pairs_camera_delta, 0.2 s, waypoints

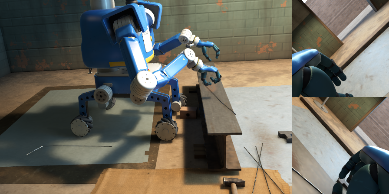R 354 -62 1653, 29 89 34, 95 -31 1, 4, tips 18 33 107, 18 61 107, 6 43 74. L 422 -246 1976, 44 86 24, -88 37 28, 28, tips 15 -25 125, 21 -68 125, 4 -68 125. Base. Camera 784, -8 -94 -33

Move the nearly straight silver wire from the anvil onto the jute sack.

R: position x=+5 y=+27 z=+10 rotation rx=-0.3 ry=-0.3 rz=+3.8 thumb thumb_x=+0 thumb_y=+0 thumb_z=+0 index index_x=+0 index_y=+0 index_z=+0 middle middle_x=+0 middle_y=+0 middle_z=+0 | L: position x=+0 y=+0 z=+0 thumb thumb_x=+0 thumb_y=+0 thumb_z=-1 index index_x=+0 index_y=+0 index_z=+0 middle middle_x=+0 middle_y=+0 middle_z=+0
